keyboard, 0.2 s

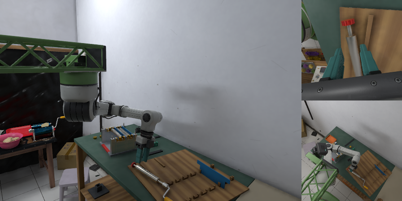R -29 497 856, -16 97 -16, 69 22 69, 35. Base. Camera 569, 1 21 98, 100 -4 0

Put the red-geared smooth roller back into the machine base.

-
